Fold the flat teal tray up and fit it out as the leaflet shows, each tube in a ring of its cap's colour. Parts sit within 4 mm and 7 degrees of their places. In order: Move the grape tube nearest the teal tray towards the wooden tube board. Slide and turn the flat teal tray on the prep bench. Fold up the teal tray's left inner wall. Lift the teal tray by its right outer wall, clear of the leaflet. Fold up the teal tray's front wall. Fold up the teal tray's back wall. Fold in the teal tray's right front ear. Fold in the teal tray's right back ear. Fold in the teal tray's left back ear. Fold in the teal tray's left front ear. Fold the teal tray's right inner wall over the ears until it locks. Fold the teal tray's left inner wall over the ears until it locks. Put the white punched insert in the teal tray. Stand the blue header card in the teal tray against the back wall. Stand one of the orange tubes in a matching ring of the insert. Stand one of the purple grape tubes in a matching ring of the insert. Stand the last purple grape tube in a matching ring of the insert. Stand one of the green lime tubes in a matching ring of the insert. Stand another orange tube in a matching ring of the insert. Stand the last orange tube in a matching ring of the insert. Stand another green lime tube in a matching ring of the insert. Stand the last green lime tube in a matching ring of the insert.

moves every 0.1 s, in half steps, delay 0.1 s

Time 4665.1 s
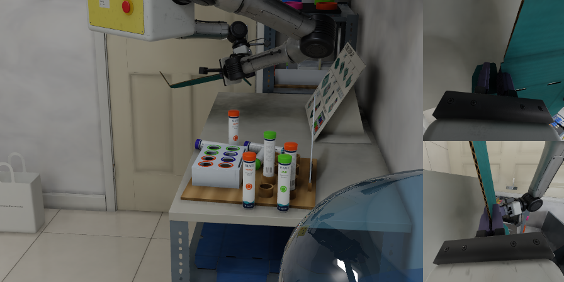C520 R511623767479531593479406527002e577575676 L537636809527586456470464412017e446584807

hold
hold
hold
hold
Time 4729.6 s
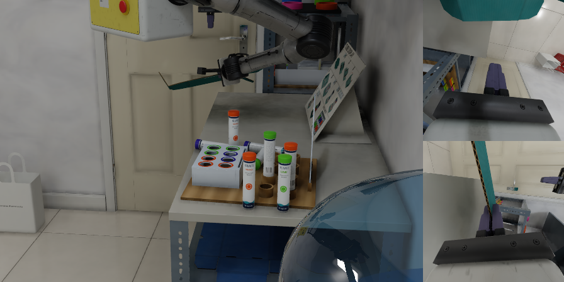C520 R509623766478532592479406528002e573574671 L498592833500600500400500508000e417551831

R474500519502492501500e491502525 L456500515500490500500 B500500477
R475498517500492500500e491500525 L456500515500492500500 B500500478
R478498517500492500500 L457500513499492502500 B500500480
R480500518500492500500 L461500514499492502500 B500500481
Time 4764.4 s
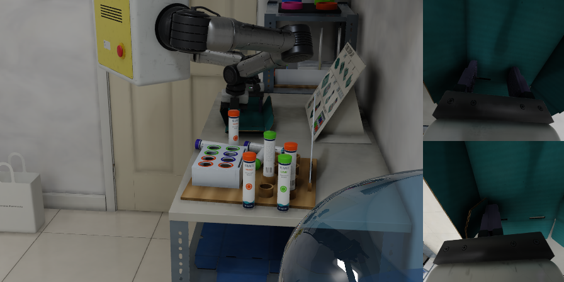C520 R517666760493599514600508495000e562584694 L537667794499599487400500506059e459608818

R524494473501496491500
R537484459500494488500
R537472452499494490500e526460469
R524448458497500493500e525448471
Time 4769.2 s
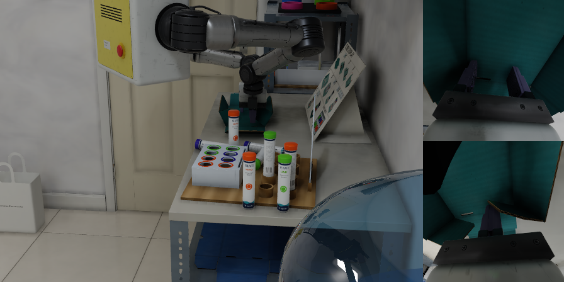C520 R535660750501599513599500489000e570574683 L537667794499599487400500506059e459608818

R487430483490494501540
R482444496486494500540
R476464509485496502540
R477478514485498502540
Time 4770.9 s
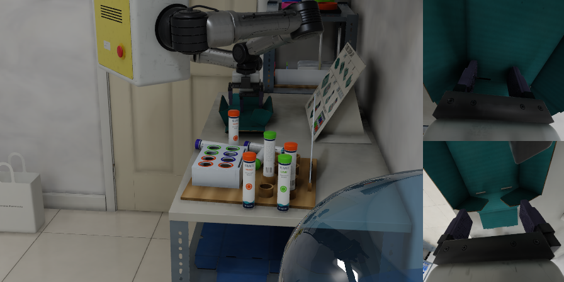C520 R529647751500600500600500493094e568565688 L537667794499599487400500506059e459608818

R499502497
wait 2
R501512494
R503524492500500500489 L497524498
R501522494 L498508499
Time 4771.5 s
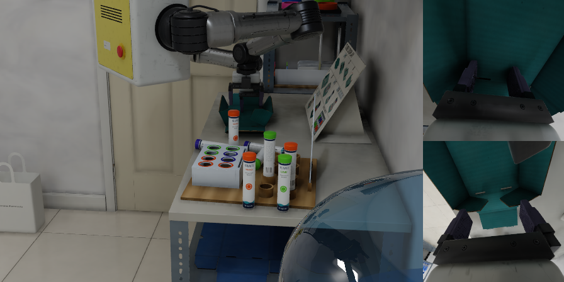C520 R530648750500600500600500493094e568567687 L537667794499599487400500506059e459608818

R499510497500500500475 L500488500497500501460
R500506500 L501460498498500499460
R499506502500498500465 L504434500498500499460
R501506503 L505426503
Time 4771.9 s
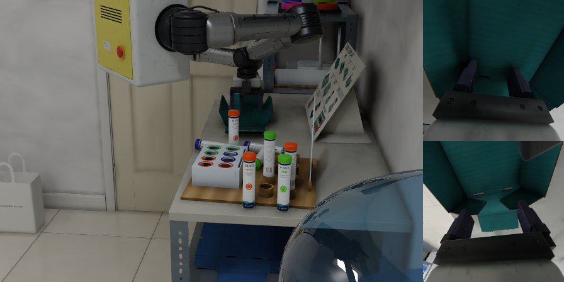C520 R530651749500600500600500493077e568568688 L537662793500599487400500506060e459605820

R500508500500500500469 L509432508501498503500
R500512500 L518454513503488507460
R500514500500500500474e497504505 L530476521505480510460
R500514500e497502505 L540492527508474514467
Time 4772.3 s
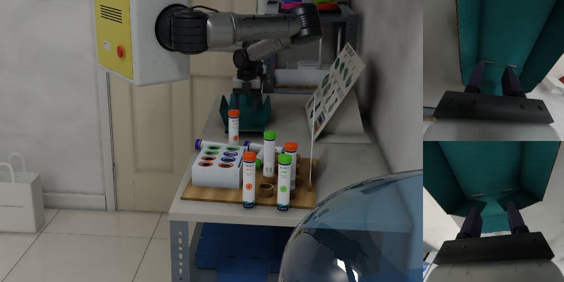C520 R530652750500600500600500494041e568569688 L540649796497599488400497500028e464600820

R500514500500500500478 L545500530508472514500
R500516500 L547504534508470514500
R500518500500500500480 L547506534508470517500
R500518500 L546504533509470515500
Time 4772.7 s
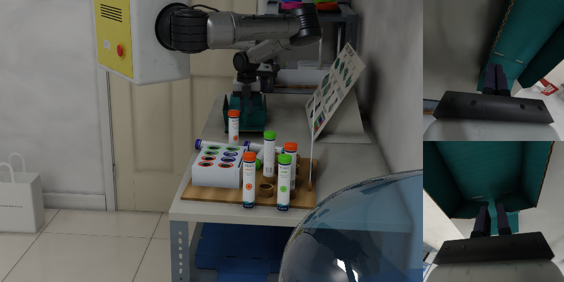C520 R530655750500600500600500494010e568570689 L550649803488599491403487479000e476597813

R500514500 L545508530508472514500
R498516499 L537518528507476511500
R498520499499500502512 L528532520506482509500
L514554511504490505500
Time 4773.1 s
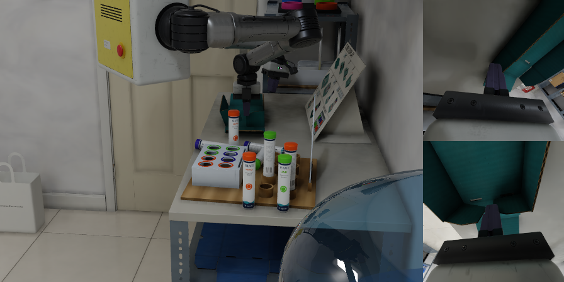C520 R530657750501600500600499494000e567571689 L559652809480598493411479459000e489595803

R497516498 L504568505
R497514498 L499564502
R498512499 L497546501
L503522499
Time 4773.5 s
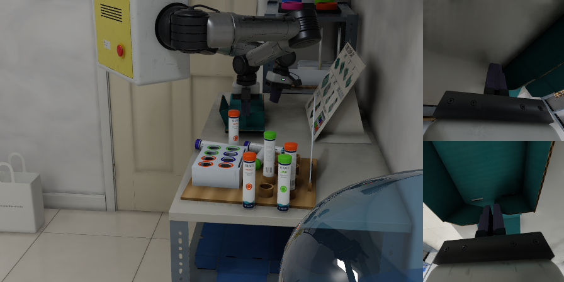C520 R529657750500600500600500494011e567571689 L560665810478597493413477457000e494599795

L503508499
hold
hold
hold
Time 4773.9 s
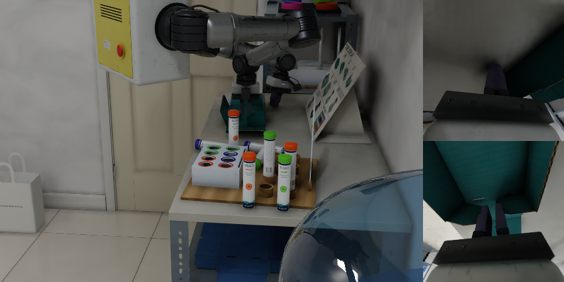C520 R529657750500600500600500494011e567571689 L561666810478597494413478457000e494600795

hold
hold
hold
L503498499
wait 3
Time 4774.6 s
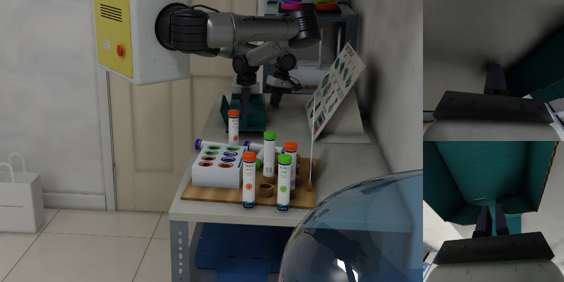C520 R529657750500600500600500494011e567571689 L561666810478597494413478457000e494600794

L478502501500500504500
L457502501497502505500
L441502504491502504500e438512563
L439498500485504498500
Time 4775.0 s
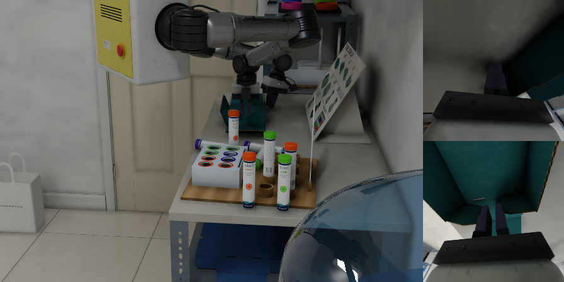C520 R529657750500600500600500494011e567571689 L553666810476597491413475458000e486602803

L448498493483510489500
L455500489483516482500
L463498480487520475500
L469494471494522472500
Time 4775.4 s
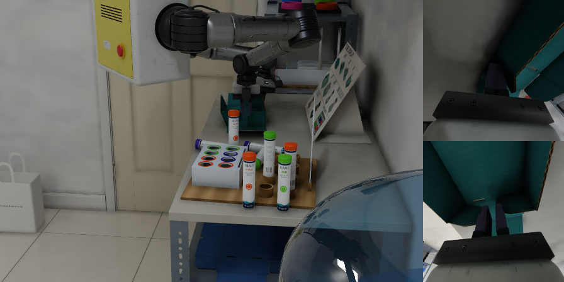C520 R530657750501600500600499494011e567571689 L544666808487598483406482471000e469605814

L474496463500524474500
L482498456501526475500
L496502450503528476500
L509506447503528480500
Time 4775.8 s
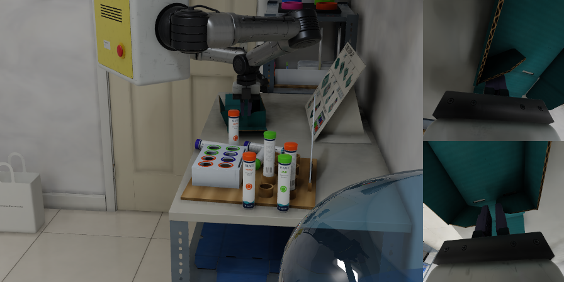C520 R530657750501600500600499494011e567571689 L540665800503599485401501489000e459607819

L521508454503524488500
L527506467503518492500
L526504476502514497500
L522502483501510498500
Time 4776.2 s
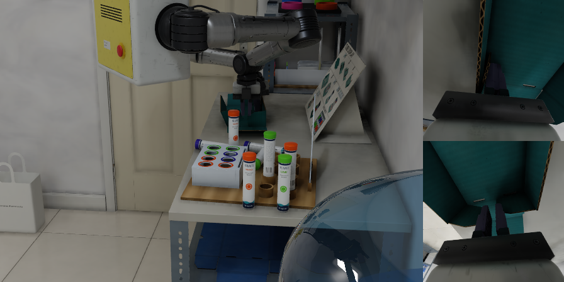C520 R530657750501600500600499494011e567571689 L545666792507599486400508504000e462609816

L501496503500502504500
L477490526499496509500
L464480543500494512500
L464468546503496511500e479470527
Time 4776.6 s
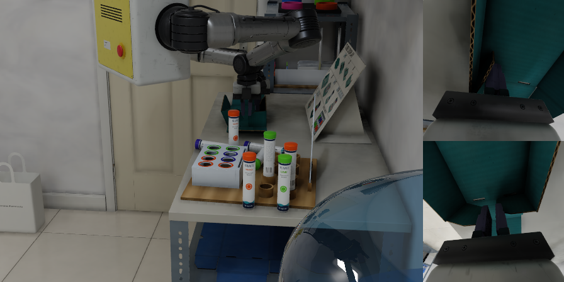C520 R530657750501600500600499494012e567571689 L542664796502599486400503504000e461607818

L476446539503500507500
L485428531504506500500
L479440527505514496500
L465462523505522491500
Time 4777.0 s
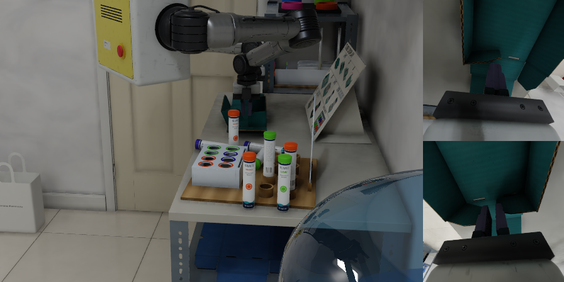C520 R530657750501600500600499494011e567571689 L538651804501599490400502508000e457599823

L447484521505528489500
L438498520504530486500
L432504519503532483500
L432504519503532483500
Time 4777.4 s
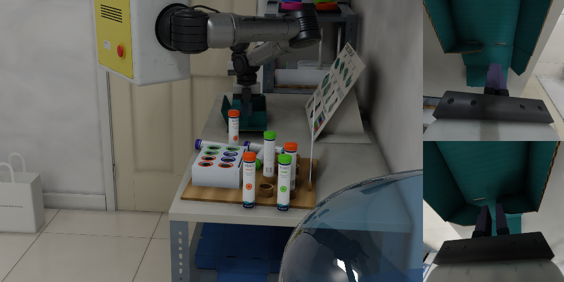C520 R530657750501600500600499494012e567571689 L525649809509599492405511530000e441597829

L435504518503532483500
L436508517503530483500
L447520514503526488500
L460538511503518492500
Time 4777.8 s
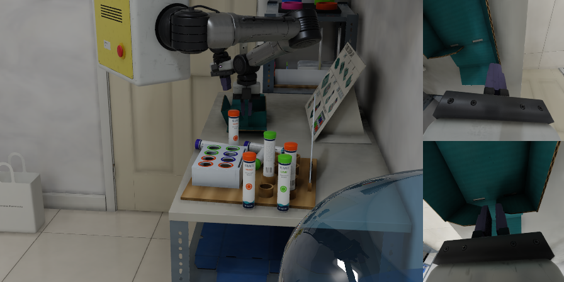C520 R530657750501600500600499494012e567571689 L512651813519598492416521551000e424594832

L478560505500510496500
L494574501
L519564495498500496500
L544550485494500494500
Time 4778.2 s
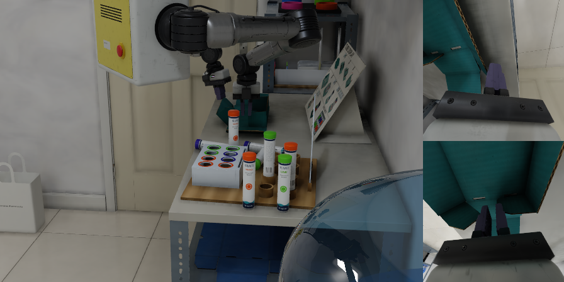C520 R530657750501600500600499494012e567571689 L510663815522597491419523554000e422598830

L559524480488498497500
L558504489485494505500
L549498490483488516500e566506492
L539496482486484522500
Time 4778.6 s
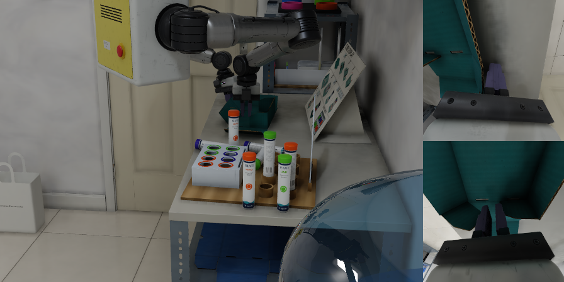C520 R530657750501600500600499494011e567572689 L522666812519597482416525548000e434603828

L529494473495480527500
L522494464501478529500
L517496457505476526500
L511500452508474526500
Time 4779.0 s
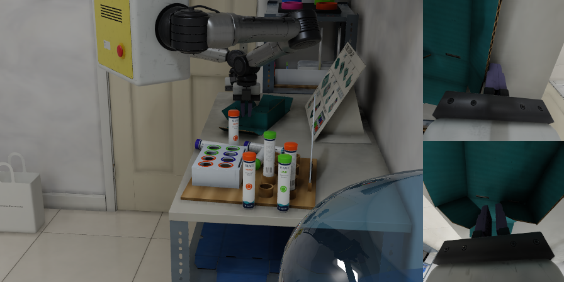C520 R530658750501600499600499494012e567572689 L528665805502598482406508533000e447603825

L496502453508472521500
R498506499502500501500 L483506454507472519500
L473508464506478513500
L470506472503484507500
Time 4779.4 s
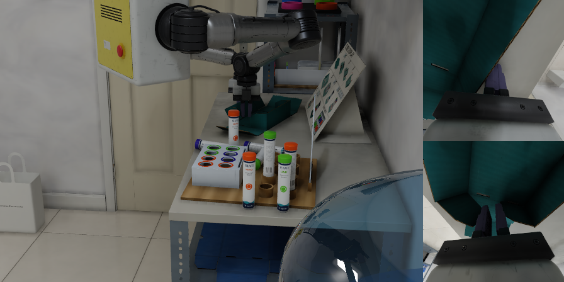C520 R530658750501600500600499494012e567572689 L525666796492599487401494515000e451605823

L469504481501488503500
L472504485501490503500
L482502491
L492502497500498500500
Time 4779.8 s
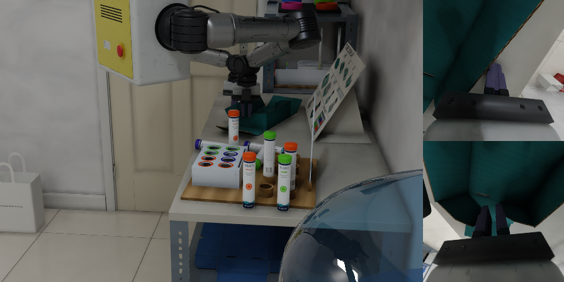C520 R530658750501600500600499494012e567572689 L520667792491599487401492507000e448606824

L500500500
L500500500
L500496500
L497482501
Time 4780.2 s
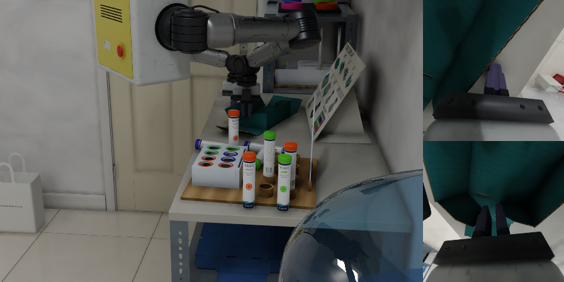C520 R530658750501600500600499494012e567572689 L520666792491599487401492507000e447606824

L494464501
L492450502
L493440500
L493436500
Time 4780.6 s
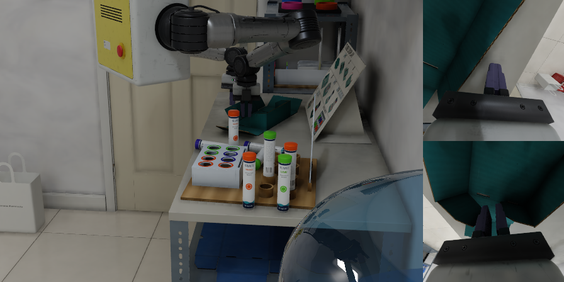C520 R530658750501600500600499494012e567572689 L519656792492599487401492507000e446602826

L492440502
L493450500
L496462500
L497478501e501484506
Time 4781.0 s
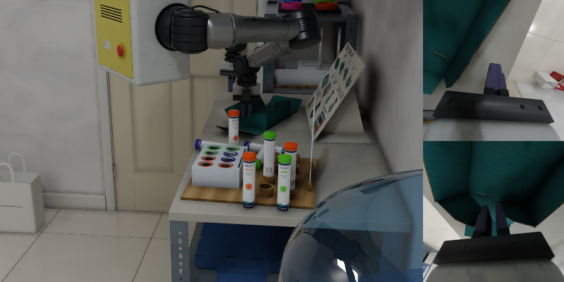C520 R530658750501600500600499494012e567572689 L517645793492599487401492507000e445597828

hold
hold
hold
hold
R498488499 L511504497501510491510
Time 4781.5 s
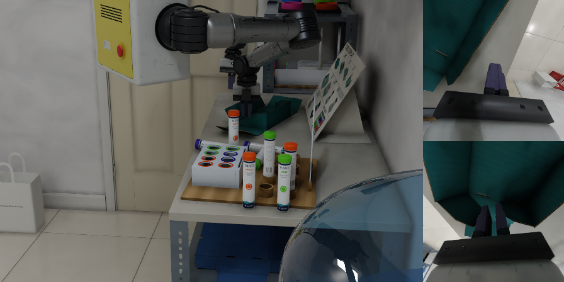C520 R530658750501600500600499494012e567572689 L517644793491599487401492507000e445596828

R498472499 L521508497501520484518
R500464500 L528510496501524479500
R500466500500500500513 L530510497502526478525
R500476500 L529510499502526478500
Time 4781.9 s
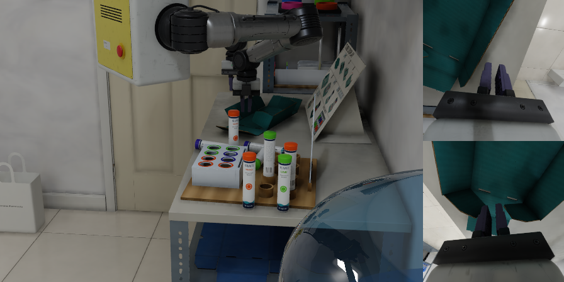C520 R530651750500600500600500494012e568568688 L523646792503599488403506524021e445597828

R498486499500500500527e501488498 L527510498501526479516
R497490501e499488502 L528510496501526479500
R499492502500502500526e500490504 L531510496502526478509
R499492502 L528508496501524479500
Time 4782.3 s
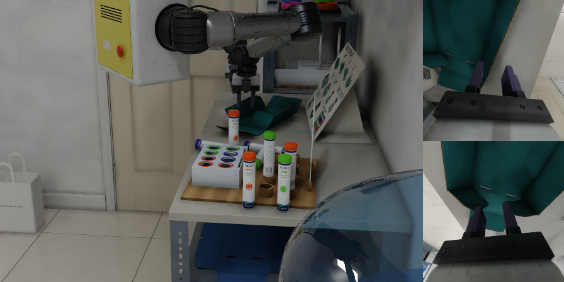C520 R529649750500600500600500493044e568566688 L529648791517598487412521542045e445599827

R498492499500502500522 L523506498502520482500
R498494499 L513506498500512488500
R500492500500500500520
R499492502 L500500500500500500500
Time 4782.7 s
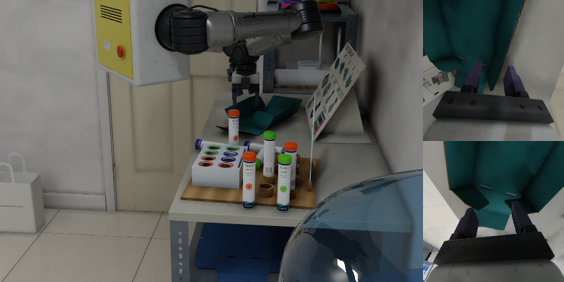C520 R529647750500600500600500492074e568565688 L532649791524596486419528551045e445600827

R499492502500502500519
R497492501
R498492499
hold
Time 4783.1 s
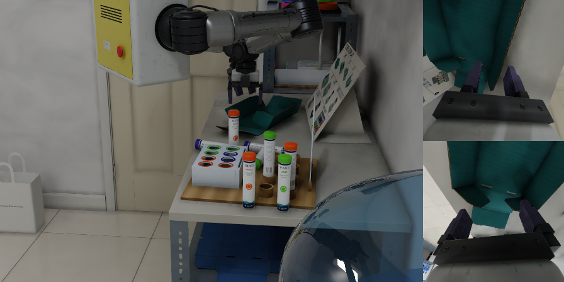C520 R529645750500600500600500492093e568564688 L532649791524596486418528551045e445600827

hold
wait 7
R499498502
hold
hold
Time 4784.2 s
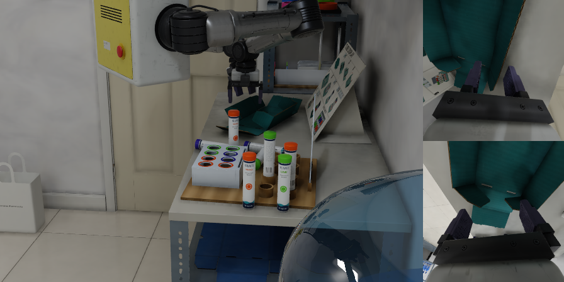C520 R529645750500600500600500492093e568563688 L532649791524596486418528551045e445600827

hold
L496510502493500489500
L491520506484500476500
L486524508482500472500
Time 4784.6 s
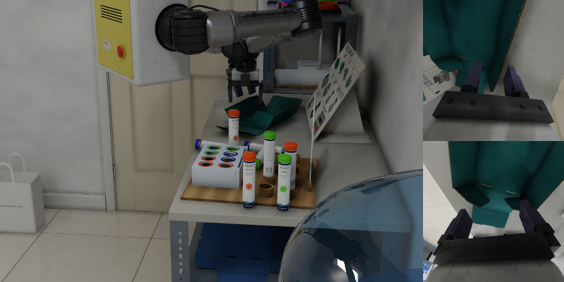C520 R529645750500600500600500492093e568563688 L531651791532593480421537549045e440602827

L490524505483500471495
L500526500488500478500
L507530497495500490489
L514532492498500496500
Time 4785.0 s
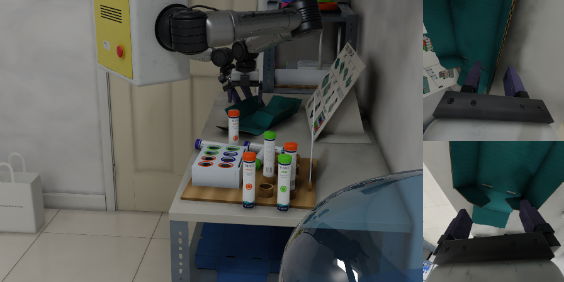C520 R529645750500600500600500492093e568563688 L531657792545585472428553545045e432606827

L518532490498500499485
L516530489
L512526491
L508516495
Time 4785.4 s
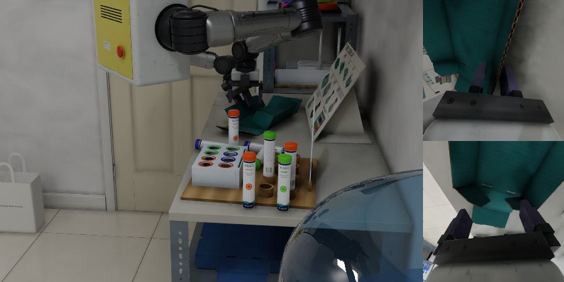C520 R529645750500600500600500492093e568563688 L534663790545584472428554545030e436610824

L503506499
hold
L500500500500500500470
hold
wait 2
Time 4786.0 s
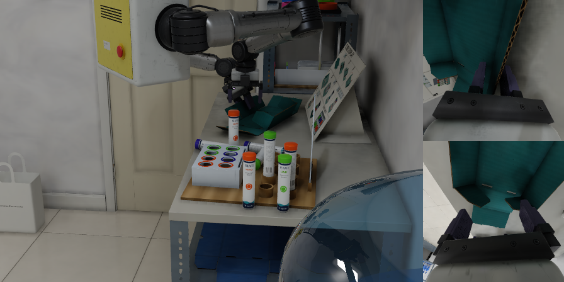C520 R529645750500600500600500492093e568563688 L535664790545585472428553544030e436610824

hold
hold
hold
hold
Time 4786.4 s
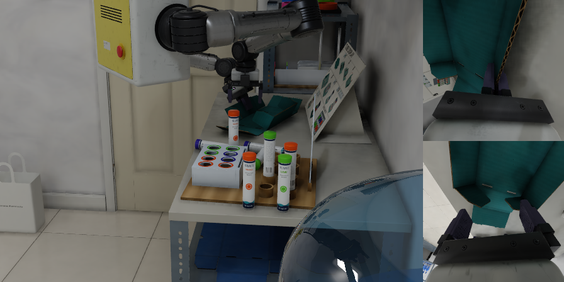C520 R529645750500600500600500492093e568563688 L535664790545585472428553544003e436610824

hold
hold
L496498500502498501500
L484498499504490505500
L471496498505482510500
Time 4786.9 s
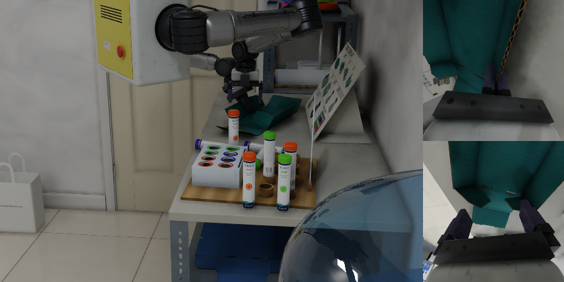C520 R529645750500600500600500492093e568563688 L533664789545586474426552543002e435610824

L460498496508478514500
L458498495508476514500
L459498494507476516500
L459498494506474518500
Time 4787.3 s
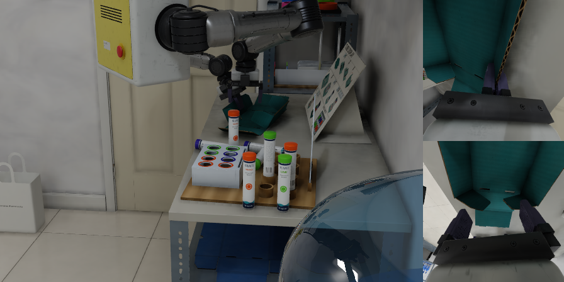C520 R529645750500600500600500492093e568563688 L525663788539591486414541531002e432609825

L458500495505474519500
L459500494505474519500
L460500492503474518500
L465500492502476515540
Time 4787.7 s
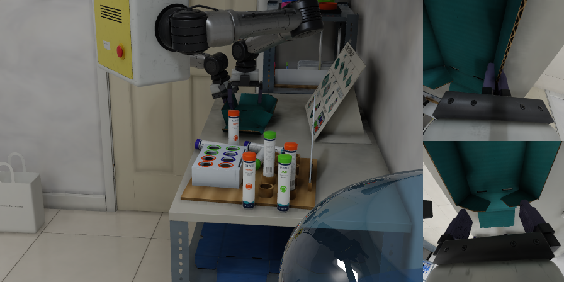C520 R529645750500600500600500492093e568563688 L516663787528596496405528514002e430609825

L479500496502486508540
L493500500502496504540
L500500500501500503539
R502500501
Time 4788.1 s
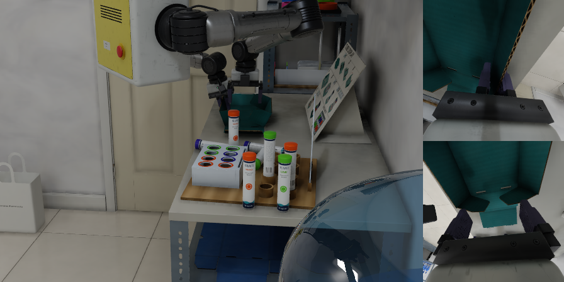C520 R529645750500600500600500492093e568563688 L513663787524597499403524508024e430610825

hold
hold
hold
L500498500499500497500
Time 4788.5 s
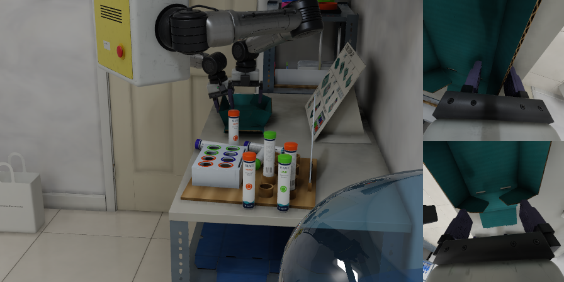C520 R529645750500600500600500492093e568563688 L513663787524597499403524508045e430610825

L492486502498500487500
L481472505498502477495
L474468515499508478500
L477470526501514487484
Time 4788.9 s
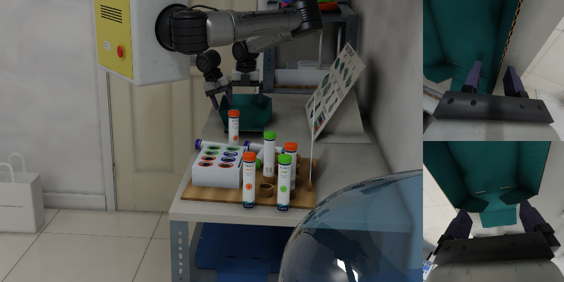C520 R529645750500600500600500492093e568563688 L509658788536593497407536510042e421606827

L482476541504522498500
L483482553505530508484
L483484562505532510500
L481484561505532510488
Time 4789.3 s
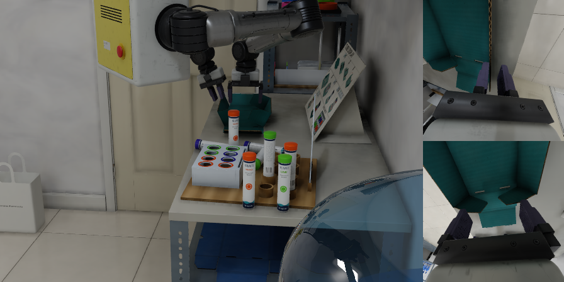C520 R529645750500600500600500492093e568563688 L506654799532594493410533529017e415597830

L481484561507532511500
L482484559507532511491
L485486552505528510500
L489490540505522508500
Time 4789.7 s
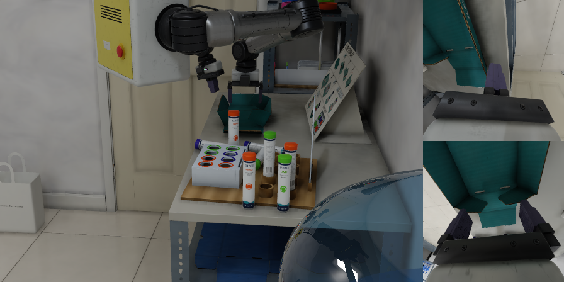C520 R529645750500600500600500492093e568563688 L502650811523597491417524551000e412591832

L495496520502512504500
L499500506
hold
L500500500500500500500
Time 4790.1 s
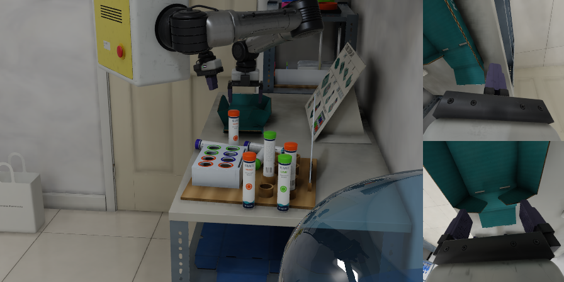C520 R529645750500600500600500492093e568563688 L501650814521597491420523555000e412591832

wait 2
R490502489505490496460 L515498488500494504540e522500502
R481506477508478491460 L532498475499486509540
R477506469510474487460 L549496462498478511540
R475506468511472486500 L558496456496472514540
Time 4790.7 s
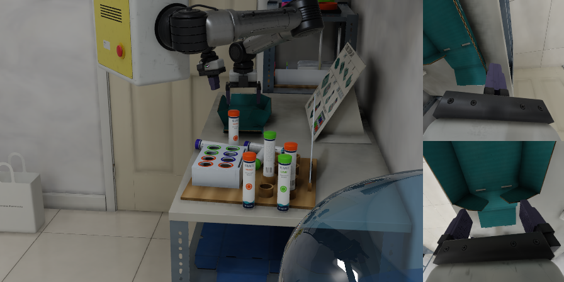C520 R526646747505600504600495502093e568562687 L506650810517598491415519550006e421593832

R474506470511472486460 L563494452498470515540
R476506471510472487460 L566494451498470515540
R477506472509474489460 L564494453495470516500
R480504476509478489460 L563496452495470516500
